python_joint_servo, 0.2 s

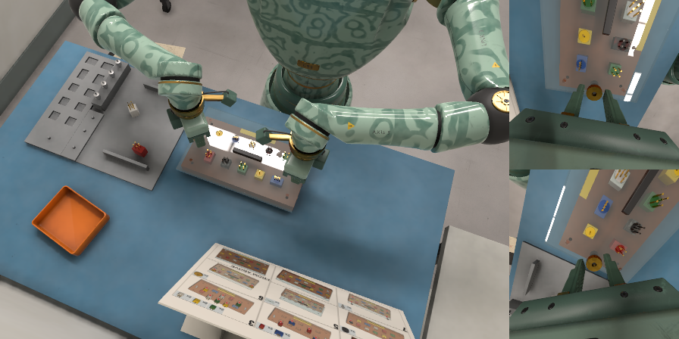R joints 88 45 -80 114 120 -116 -23, 460 -188 894, 0 0 -100, 77 63 0, 35. L joints 101 23 -96 101 120 -102 14, 475 61 895, 0 0 -100, -99 11 0, 35. Torso joints 257. Base. Camera 811 73 1671, -37 -13 -92, -31 95 -1
right.servo_j([1.530, 0.789, -1.388, 1.991, 2.101, -2.025, -0.401])
right.gripper.move(0.035)
left.servo_j([1.767, 0.397, -1.672, 1.765, 2.102, -1.774, 0.240])
left.gripper.move(0.035)
torso.move(0.257)
base.move(0.000, 0.000, 0.000)

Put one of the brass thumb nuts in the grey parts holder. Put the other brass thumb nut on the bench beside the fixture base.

right.servo_j([1.593, 0.795, -1.467, 1.992, 2.092, -1.956, 0.039])
left.servo_j([1.707, 0.399, -1.600, 1.762, 2.095, -1.854, -0.201])
